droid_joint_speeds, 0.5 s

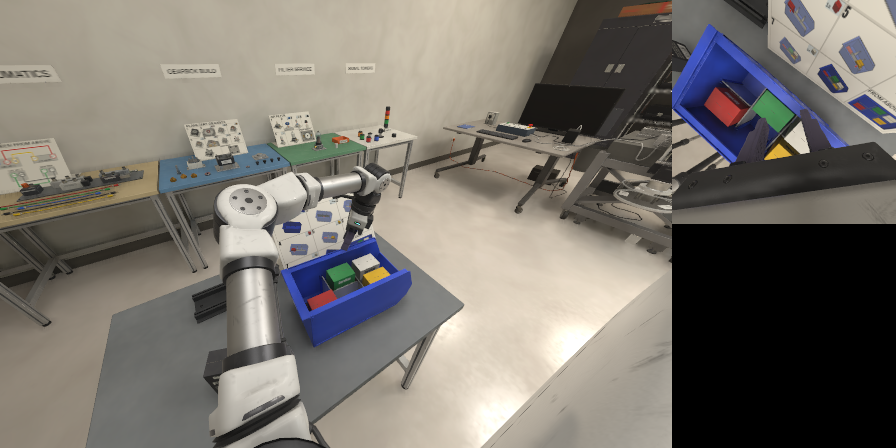R joints 3 111 105 79 76 97 -130, 711 -324 222, 11 31 -94, 80 -59 -10, 45. Torso joints 678. Base. Head -28 36. Camera 247 -41 685, 71 -38 -59, -47 -88 0

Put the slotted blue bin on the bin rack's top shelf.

[0.06, 0.02, 0.14, -0.13, -0.06, 0.16, -0.54, 0.59, 0.000, 0.000, 0.000, 0.000, 0.00, 0.00]
